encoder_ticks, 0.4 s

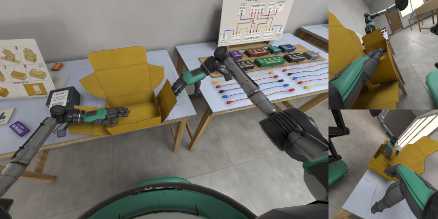R joints 48 30 -33 70 90 -91 -79, 509 -150 893, -4 18 -98, -17 97 18, 96, tips 15 -12 123, 21 106 124, 4 106 125, -12 107 121, -28 103 103. L joints 13 40 -15 79 105 -77 -77, 412 213 795, -11 -46 -88, -30 86 -41, 30, tips 56 -104 74, 27 -144 97, 4 -153 102, -18 -145 97, -40 -121 87. Torso joints 292. Base. Head -5 50. Camera 108 -8 1337, 58 -5 -81, -9 -100 1
2591,2388,1676,2846,3074,1008,1144,96,15,-12,123,21,106,124,4,106,125,-12,107,121,-28,103,103,2199,2497,1883,2953,3241,1170,1167,30,56,-104,74,27,-144,97,4,-153,102,-18,-145,97,-40,-121,87,292,0,0,2048,1992,2615

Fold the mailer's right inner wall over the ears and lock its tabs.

2631,2333,1598,2958,2966,1025,1322,96,15,-12,123,21,106,124,4,107,126,-12,107,121,-28,104,102,2205,2491,1877,2935,3240,1165,1162,30,56,-103,75,27,-144,97,4,-153,102,-18,-145,97,-40,-124,82,291,0,0,2048,1992,2615
